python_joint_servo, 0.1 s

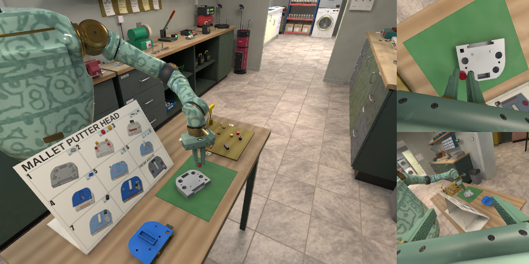R joints 3 59 27 120 -77 92 -64, 347 -283 432, 23 94 -26, 95 -28 -14, 110. L joints 31 55 -38 90 -147 89 -26, 462 389 67, 17 -7 -98, -36 -93 1, 15. Torso joints 447. Base. Camera 939 -11 622, -64 53 -56, 65 76 -1
right.servo_j([0.061, 1.024, 0.479, 2.091, -1.341, 1.611, -1.118])
right.gripper.move(0.110)
left.servo_j([0.535, 0.951, -0.663, 1.578, -2.565, 1.558, -0.449])
left.gripper.move(0.015)
torso.move(0.447)
base.move(0.000, 0.000, 0.000)

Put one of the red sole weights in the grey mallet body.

right.servo_j([0.060, 1.023, 0.481, 2.092, -1.341, 1.612, -1.118])
left.servo_j([0.592, 0.887, -0.708, 1.488, -2.555, 1.520, -0.581])
left.gripper.move(0.012)
